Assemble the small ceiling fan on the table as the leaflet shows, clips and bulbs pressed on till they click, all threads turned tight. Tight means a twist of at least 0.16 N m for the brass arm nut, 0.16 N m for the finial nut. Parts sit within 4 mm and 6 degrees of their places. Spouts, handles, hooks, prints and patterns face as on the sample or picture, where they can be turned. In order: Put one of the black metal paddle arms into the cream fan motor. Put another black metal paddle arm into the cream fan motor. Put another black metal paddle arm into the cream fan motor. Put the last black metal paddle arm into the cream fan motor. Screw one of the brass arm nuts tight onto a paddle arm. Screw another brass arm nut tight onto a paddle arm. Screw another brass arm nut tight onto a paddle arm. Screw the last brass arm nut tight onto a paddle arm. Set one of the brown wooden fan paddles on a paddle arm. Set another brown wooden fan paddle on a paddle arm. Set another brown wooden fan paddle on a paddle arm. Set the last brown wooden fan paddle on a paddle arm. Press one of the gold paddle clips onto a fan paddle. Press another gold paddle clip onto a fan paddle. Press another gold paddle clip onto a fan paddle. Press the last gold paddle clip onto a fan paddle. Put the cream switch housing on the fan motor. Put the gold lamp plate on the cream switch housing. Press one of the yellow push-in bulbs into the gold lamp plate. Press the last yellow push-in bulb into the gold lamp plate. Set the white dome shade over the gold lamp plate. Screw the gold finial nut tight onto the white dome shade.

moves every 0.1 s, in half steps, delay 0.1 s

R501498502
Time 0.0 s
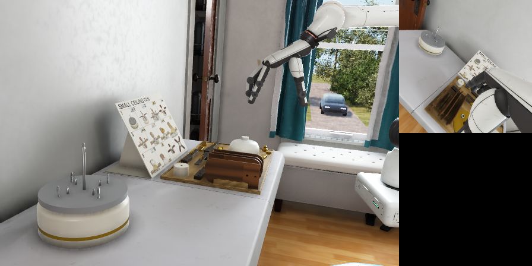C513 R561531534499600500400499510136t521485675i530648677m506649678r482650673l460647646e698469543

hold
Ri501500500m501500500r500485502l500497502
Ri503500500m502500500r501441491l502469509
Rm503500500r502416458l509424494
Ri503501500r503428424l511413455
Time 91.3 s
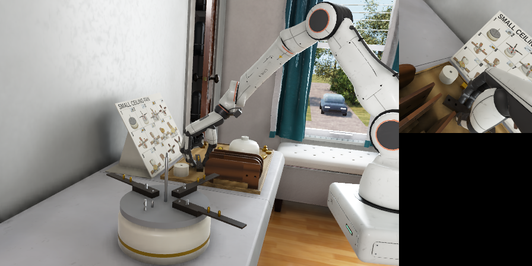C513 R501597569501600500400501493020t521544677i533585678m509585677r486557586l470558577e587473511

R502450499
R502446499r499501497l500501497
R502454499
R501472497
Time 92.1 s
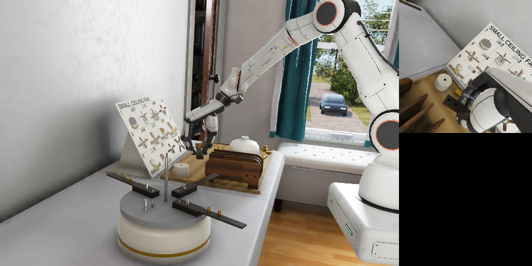C513 R501585569500600501400500493020t521545676i533586678m509586678r486560580l469559573e590469507

R500488496
R498472494
R490446480499502496500
R477422458496508491500
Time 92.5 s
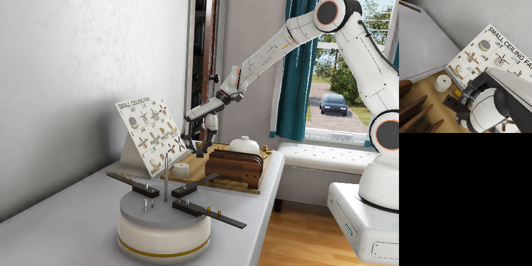C513 R501583569500600501400500493020t521545676i533586678m509586678r486561580l469559572e591468506

R462414431499514487500
R451424410501518487500
R446442396502520488500
R444456391503524492500
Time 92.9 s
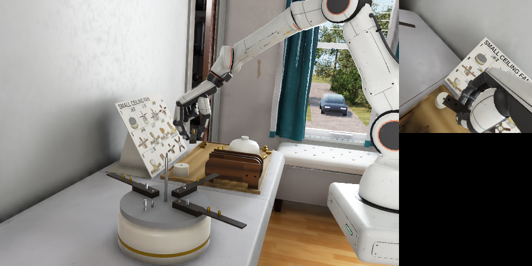C513 R494567555508600499400508503020t521545676i533586678m509586678r486561580l469559572e592462495

R444470386504524500500
R444480385505524507500
R452492394503520512500
R458502409501516514500
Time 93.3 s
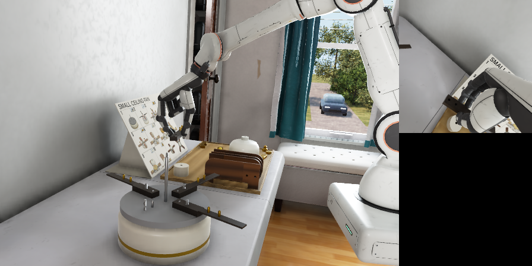C513 R481560531509600501403509521020t521545676i533586678m509586678r486561580l469559572e593458482

R472512434498512512500
R485518461497506508500
R494516485498502505500
R500506496
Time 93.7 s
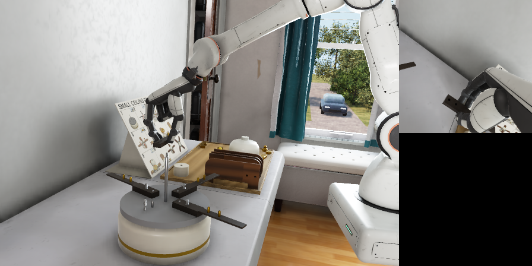C513 R473562516501600500404501530020t522545676i533586678m509586678r486561580l469559572e594457477

R502498499
hold
hold
hold
hold
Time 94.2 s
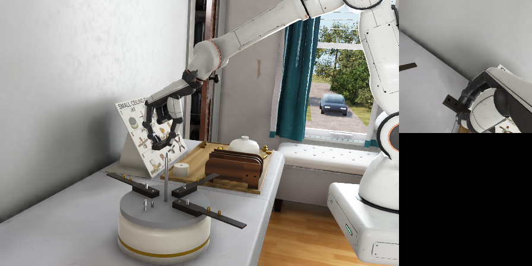C513 R473564516500600500404500530020t521545676i533586678m509586678r486561580l469559572e593457477

R503498501
hold
R503498501
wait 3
B501505500
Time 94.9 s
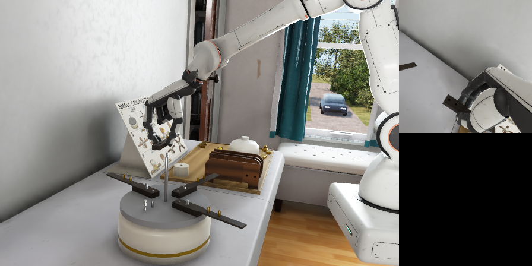C513 R473564516500600500404500530020t521545676i533586678m509586678r486561580l469559572e593457477

B503515500
B506526500
B508536500
B509545500
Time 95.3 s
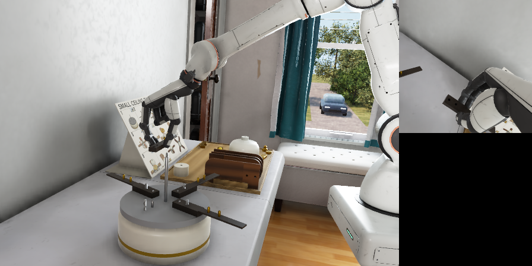C513 R470564509500600499405500530020t521545676i533586678m509586678r486561580l469559572e592457471

B511552501
B512558501
B513562500
B513564500
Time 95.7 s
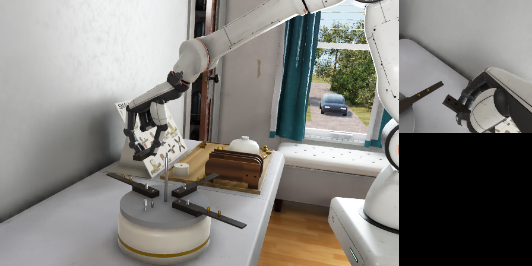C513 R463564485500600500404500529020t521545676i533586678m509586678r486561580l469559572e585457450

B514566501
B514564501
B514562500
B512557500
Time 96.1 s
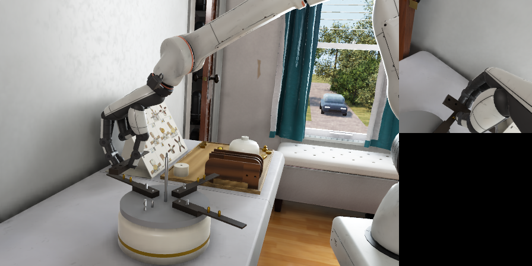C513 R454564457500600500404500529020t522545676i533586678m509586678r486561580l469559572e576457422

B510552500
B509544501
B508535500
B506526500
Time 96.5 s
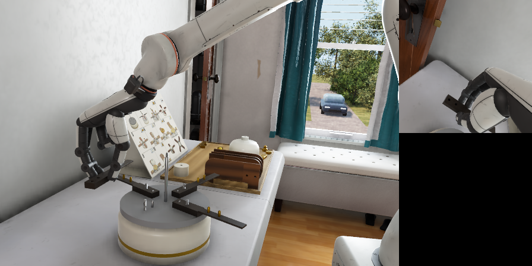C513 R448563436500600500404500529020t522545676i533586678m509586678r486561580l469559572e569457400

R503498503 B503515500
hold
hold
hold
